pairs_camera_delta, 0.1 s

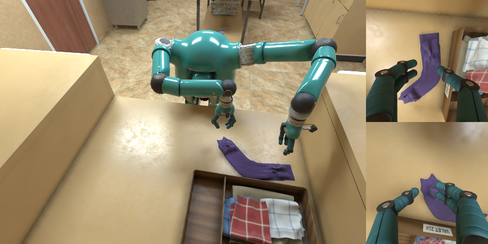R 203 18 972, 6 68 73, 99 -14 5, 32, tips 0 -25 146, 12 24 146, -12 24 147. L 437 107 817, 9 74 67, -23 67 -71, 39, tips 0 29 146, 12 -28 147, -12 -28 147. Base. Camera 878, -5 -64 -77

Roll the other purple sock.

R: position x=-1 y=+3 z=+4 rotation rx=+2.0 ry=+7.8 rz=+4.4 grip=+1 thumb thumb_x=+0 thumb_y=+0 thumb_z=+0 index index_x=+0 index_y=+1 index_z=+0 middle middle_x=+0 middle_y=+0 middle_z=+0 | L: position x=+0 y=+0 z=+0 grip=+1 thumb thumb_x=+0 thumb_y=+0 thumb_z=+0 index index_x=+0 index_y=+0 index_z=+0 middle middle_x=+0 middle_y=+1 middle_z=+0 | base forward=+0 left=+0 turn_left=+0.0
